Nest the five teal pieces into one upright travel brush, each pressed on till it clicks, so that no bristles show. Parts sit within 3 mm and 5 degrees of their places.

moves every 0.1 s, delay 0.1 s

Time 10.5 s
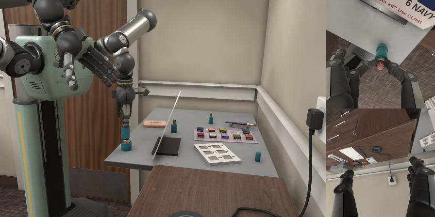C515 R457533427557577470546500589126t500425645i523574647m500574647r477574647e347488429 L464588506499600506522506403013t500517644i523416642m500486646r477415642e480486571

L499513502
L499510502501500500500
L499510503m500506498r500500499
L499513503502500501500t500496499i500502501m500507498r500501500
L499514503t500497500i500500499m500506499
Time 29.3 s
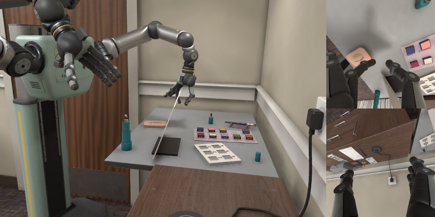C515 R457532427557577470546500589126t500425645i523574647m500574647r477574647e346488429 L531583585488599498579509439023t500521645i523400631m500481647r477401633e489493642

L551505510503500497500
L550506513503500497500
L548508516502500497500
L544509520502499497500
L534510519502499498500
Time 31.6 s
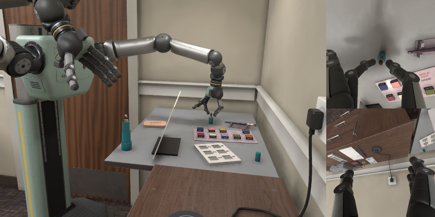C515 R457532427557577470546500589126t500425645i523574647m500574647r477574647e346488429 L568601598493600505579509440023t500521645i523400631m500481647r477401633e500510611

L499503500m500505500
Lt500494500i500497497m500505500
Lt500494500m500505500
Lt500494500m500505500
Lt500494500m500505500
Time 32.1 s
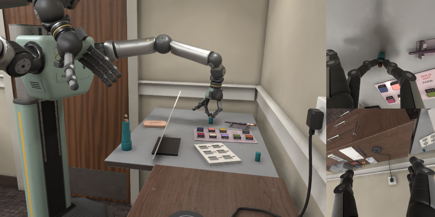C515 R457532427557577470546500589126t500425645i523574647m500574647r477574647e346488429 L568603597493600505579508440008t500513646i523401632m500487647r477401633e500512612

L498500501t500497498m500504498
L498500501t500494497i500499499m500510495r500498498
L498498501t500491495i500502502m500516492r500502501
L499489501t500490495i500505504m500517492r500505504
L498477500t500489495i500506505m500516493r500505504
L494464496500499500500i500506504r500504503
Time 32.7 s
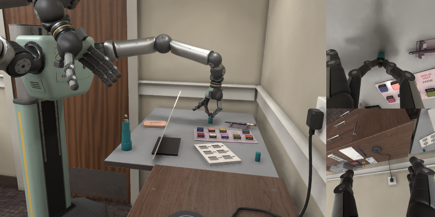C515 R457532427557577470546500589126t500425645i523574647m500574647r477574647e346488429 L568601598493600505579508440005t500512645i523403634m500489646r477406636e500511612

L487457491500497500500i500505504
L477459483500494500500r500502502
L467467478500491500500
L460474475500489501500
L456480475500488501500e488478520
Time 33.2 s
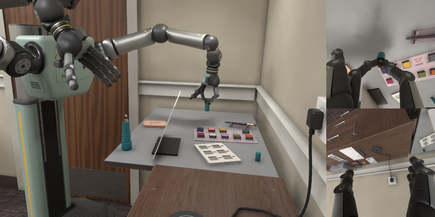C515 R457532427557577470546500589126t500425645i523574647m500574647r477574647e346488429 L557580590494600504586508449005t500511645i523411640m500489646r477411640e495494621

L454485476500488500500e487477518
L452487477500488501500i500501501r500499499e488481516
L451488476500487501500e491487513
L452490476500487501500e491487509
L453490475500488501500e492489505
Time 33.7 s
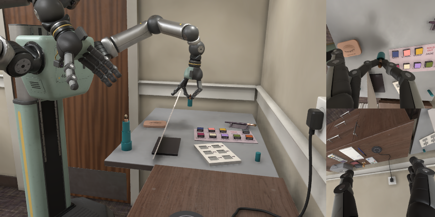C515 R457532427557577470546500589126t500425645i523574647m500574647r477574647e346488429 L534573578493600503594508468005t500511645i523411640m500489646r477414642e490486630

L454490474500488501500e495493502
L456489472500487500500e495490496
L458489470500487500500e494486490
L460489466499487501500e497488485
L462489464499487501500
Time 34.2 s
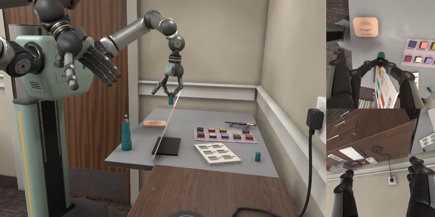C515 R457532427557577470546500589126t500425645i523574647m500574647r477574647e346488429 L510568563493600501599507491005t500511645i523413641m500489646r477415643e485479630

L465489462500487501500
L468489460500487501500
L470489458500487500500
L471489458499488500500e498494465
L471490457499492500500e495493462
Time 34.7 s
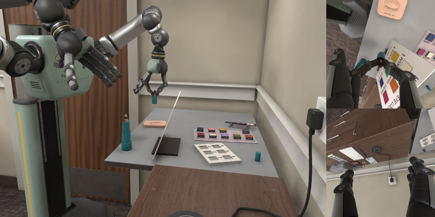C515 R457533427557577470546500589126t500425645i523574647m500574647r477574647e346488429 L491562542492600499599508515005t500511645i523413641m500489646r477415643e486476616

L471490456499496500500
L471491457
L470493458
L468497461
L469503466500500500500e489501463
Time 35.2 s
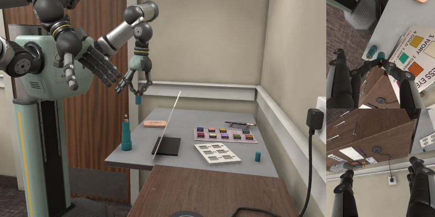C515 R457532427557577470546500589126t500425645i523574647m500574647r477574647e346488429 L474558517492600498597508523005t500511645i523413641m500489646r477415643e482473595

L476510476
L485513487
L493509496
hold
L500500502
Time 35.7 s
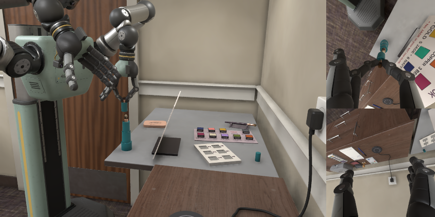C515 R457533427557577470546500589126t500425645i523574647m500574647r477574647e347488429 L463563506492600499597508523005t500511645i523413641m500489646r477415643e479475582

hold
hold
hold
L500499502
L501499503
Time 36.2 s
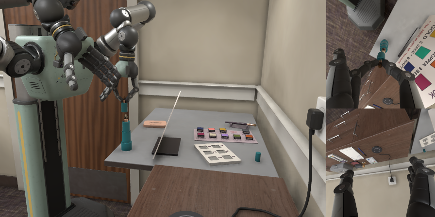C515 R457533427557577470546500589126t500425645i523574647m500574647r477574647e346488429 L463563506492600498597508523005t500511645i523413641m500489646r477415643e479475582

hold
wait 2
L500499502
L501500503
L501503504
L501506504
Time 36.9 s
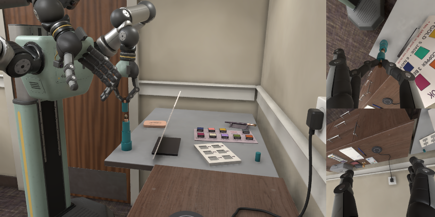C515 R457533427557577470546500589126t500425645i523574647m500574647r477574647e347488429 L464563506492600498597508523005t500511645i523413641m500489646r477415643e479475583

L500512503
L500516502
L499515502
L500512501
L499509502
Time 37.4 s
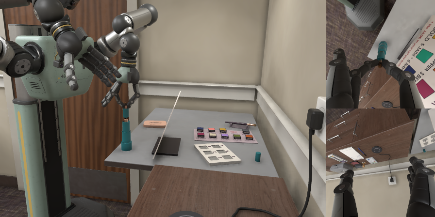C515 R457533427557577470546500589126t500425645i523574647m500574647r477574647e347488429 L464569507492600498597508523005t500511645i523413641m500489646r477415643e482478582

L499507502
L500508502499500501500
L500510502499500502500
L500510503
L500512503500500502500
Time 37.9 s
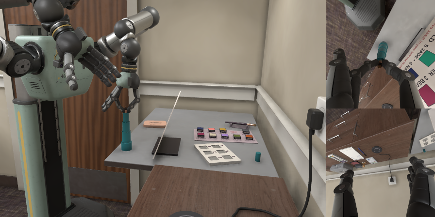C515 R457532427557577470546500589126t500425645i523574647m500574647r477574647e346488429 L464573507490599497597510523005t500511644i523413641m500488646r477415643e484481582

L499512503
L499513503
hold
hold
L498507502501500499500
L498502502502500497500e494495493
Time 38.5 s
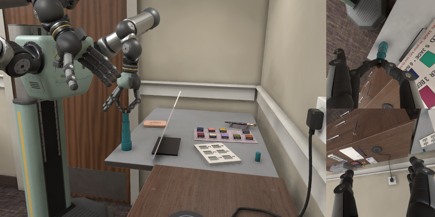C515 R457532427557577470546500589126t500425645i523574647m500574647r477574647e347488429 L465574507489599496597511523005t500510643i523413641m500487646r477415643e485482583

L498497501
L498493501
L499490501
L500489501
hold
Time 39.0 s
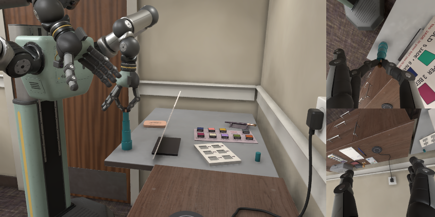C515 R457533427557577470546500589126t500425645i523574647m500574647r477574647e347488429 L464572507492600498597508523005t500511644i523413641m500489646r477415643e482480582

L499497501
hold
hold
hold
hold
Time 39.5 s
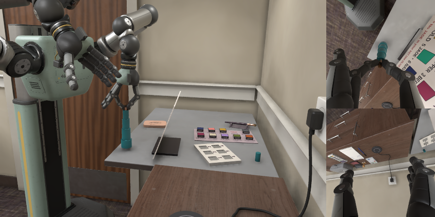C515 R457532427557577470546500589126t500425645i523574647m500574647r477574647e346488429 L464570507492600498597508523005t500511644i523413641m500489646r477415643e482479582

hold
hold
L500502502
L500506502
L500507501
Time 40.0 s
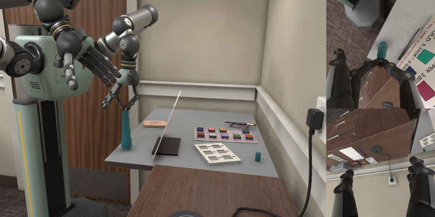C515 R457532427557577470546500589126t500425645i523574647m500574647r477574647e346488429 L464571507492600498597508523005t500511644i523413641m500489646r477415643e482479582

L499505501t500492497m500511496r500497498
L499503501t500497499m500504499r500499499
Lt500501500i500499500m500499500r500499500
hold
Lt500501500r500498499
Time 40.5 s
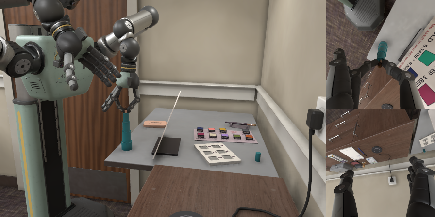C515 R457532427557577470546500589126t500425645i523574647m500574647r477574647e346488429 L464573507492600498597508523006t500512645i523413641m500488647r477417644e483480582

L500501501t500501500m500500499
Lt500504500i500499499m500497500r500497498
Lt500508500i500494496m500493500r500493495
Lt500510500i500490493m500492500
Li500488491m500496500r500488491
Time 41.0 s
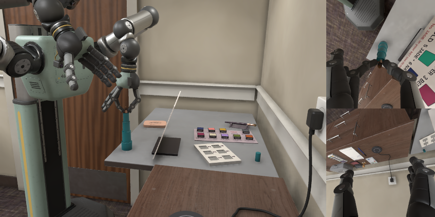C515 R457533427557577470546500589126t500425645i523574647m500574647r477574647e346488429 L464574507492600498597508523013t500515645i523412640m500485646r477414642e483481581

Lt500502500m500499500r500489492
L499494502t500503500i500494495m500498500
L499487502t500503500m500497500r500488490
L499478501i500497498r500492493
L500473501r500493494
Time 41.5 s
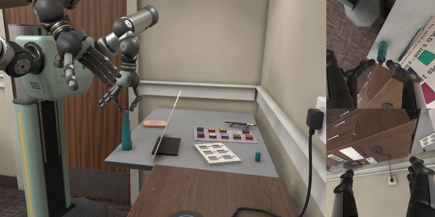C515 R457533427557577470546500589126t500425645i523574647m500574647r477574647e346488429 L464571507492600498597509523026t500523645i523399630m500479646r477404635e482480582

L499475502
L499480502
L500488501i500498498r500499499
hold
hold
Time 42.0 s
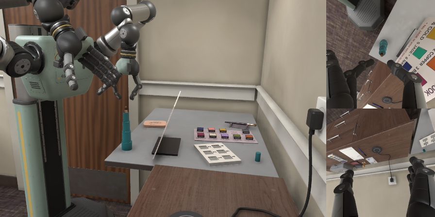C515 R457532427557577470546500589126t500425645i523574647m500574647r477574647e346488429 L464560507492600498597508523030t500525645i523399631m500477646r477397629e479474584

hold
hold
B501503495
B504508484
B508515471
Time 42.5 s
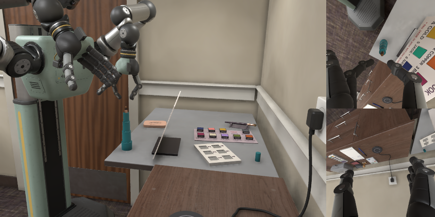C515 R456533426557577470547500588126t500425645i523574647m500574647r477574647e346488429 L464560507492600498597508522030t500525645i523399631m500477646r477398630e480474584

B512521459
B516527449
B519531440
B521535432
B522537428
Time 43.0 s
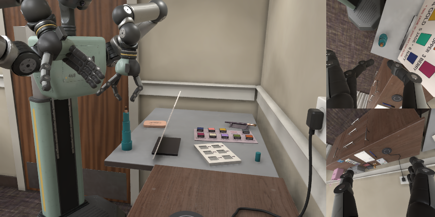C515 R441532421549577459564500577126t500425645i523574647m500574647r477574647e334488447 L466560497492600500600508501030t500525645i523399631m500477646r477398630e497474569

B523538424
B523538425
B522537427
B521535430
L500499502 B519531438
